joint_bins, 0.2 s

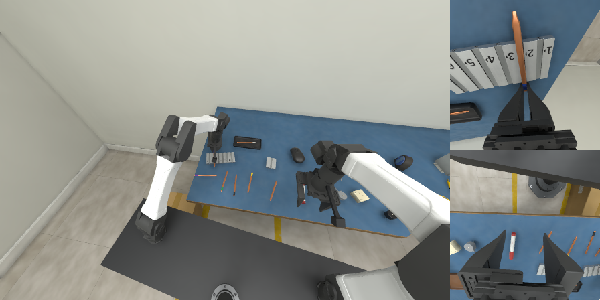R joints 16 5 106 71 90 13, 288 -223 147, -4 -1 -100, -6 100 -1, 75. L joints 11 47 75 44 107 29, 528 238 14, 27 24 -93, -36 92 13, 7. Camera 27 22 701, 60 18 -78, 28 -96 0

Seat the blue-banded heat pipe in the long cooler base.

128 128 128 128 128 128 255 128 121 140 117 127 127 7
